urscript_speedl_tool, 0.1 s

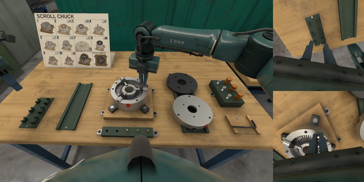R 30 370 405, 1 100 -1, 95 -1 -31, 6. L -433 304 312, 0 100 1, 86 1 -52, 29. Base. Head 2 47. Camera 1331, 0 73 68, 100 0 0

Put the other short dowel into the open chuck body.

speedl(in_tool([0.000, 0.000, 0.000, 0.00, 0.00, 0.00]), a=5) # right
rq_move(208) # right
speedl(in_tool([0.000, 0.000, 0.000, 0.00, 0.00, 0.00]), a=5) # left
rq_move(188) # left
set_base([0.000, 0.000, 0.00])
set_head([0.00, 0.00])
